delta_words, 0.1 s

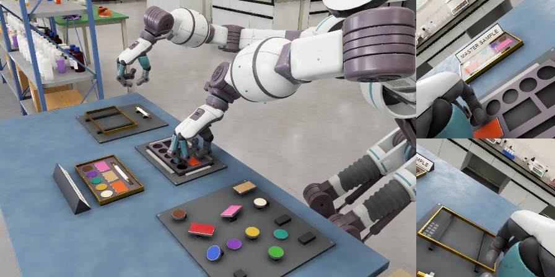R -270 451 1321, -1 100 -1, -88 -2 -48, 4, tips 24 41 133, 27 75 135, 8 54 93. L -45 544 932, 1 100 -5, 81 2 58, 17, tips 24 -32 134, 27 -82 136, 9 -56 79. Camera 554, 0 45 89, 100 0 0

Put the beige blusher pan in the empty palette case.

R open 1t500500500i500500500m500501500 L up 11 near 1 open 1t500500500i499499500m500500500
